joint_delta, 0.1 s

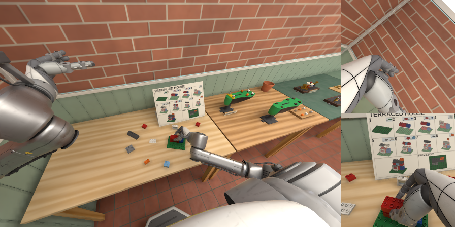R joints 2 42 -40 115 -5 -50 103, 547 -226 54, 29 51 -81, 87 -49 1, 14, tips 15 30 134, 16 70 135, 7 49 68, -11 47 60. L joints 52 48 -41 144 -4 -88 157, 590 114 599, 70 -71 2, -71 -70 -1, 104, tips 9 10 133, 25 -112 135, 6 -113 135, -11 -113 131. Torso joints 821. Camera 131 -30 723, 67 -26 -69, -36 -93 0

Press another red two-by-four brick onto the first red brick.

R499497500495498504500487t503539483i508460480m500499501r500500500
